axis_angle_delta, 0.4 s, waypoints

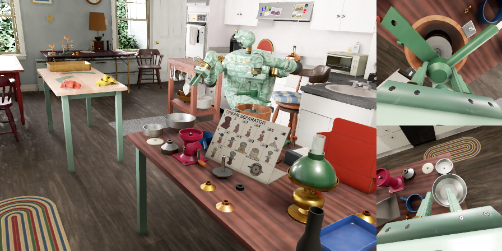R 699 -139 315, 56 -32 -77, -50 -86 -1, 34. L 585 227 288, 1 0 -100, 3 -100 0, 52. Base. Camera 2413 822 709, -82 -47 -32, -51 86 4

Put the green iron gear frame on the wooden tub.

right position: -0.1 0.0 0.0
left position: 2.3 2.8 -2.1; rotation: 0.02 -0.02 1.00 16.5; gripper: 4.2
base: 0.0 0.0 0.0
